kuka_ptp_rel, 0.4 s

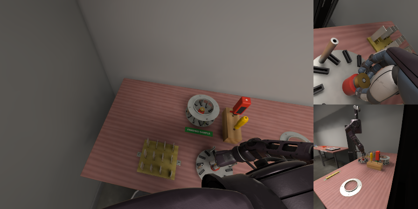R joints -6 73 -58 87 -45 33 53, 186 -331 69, 0 0 -100, 9 100 0, 23, tips 10 23 104, 23 58 105, 3 59 105, -8 36 47, -18 35 43. Torso joints 908. Base. Head -14 56. Camera 118 -20 797, 54 -13 -83, -23 -97 0

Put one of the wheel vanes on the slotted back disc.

PTP_REL {A1 0.04, A2 0.02, A3 -0.06, A4 0.11, A5 -0.09, A6 -0.10, A7 0.12}
GRIP(33.1)
SET_thumb({thumb_x 1.2, thumb_y -5.5, thumb_z 0.1})
SET_index({index_x -2.1, index_y 3.2, index_z 0.1})
SET_middle({middle_x 1.7, middle_y 1.3, middle_z 0.0})
SET_ring({ring_x 0.5, ring_y -1.1, ring_z 6.1})
SET_little({little_x -0.6, little_y -0.8, little_z 5.1})
